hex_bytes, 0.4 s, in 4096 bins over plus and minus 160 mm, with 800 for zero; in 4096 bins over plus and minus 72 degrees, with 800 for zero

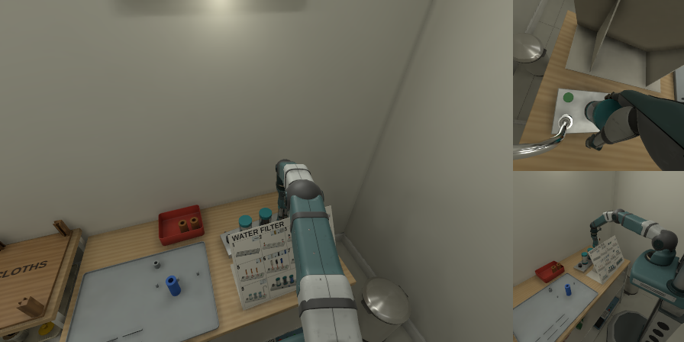R 139 812 771, 13 80 59, -17 60 -78, 94, tips 11 29 127, 23 131 110, 4 144 110. Base. Camera 940, 0 62 78, 100 0 0

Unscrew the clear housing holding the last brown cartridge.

83D7EF7CE8008918C10008097DD7FD8218477BC800800800800800800
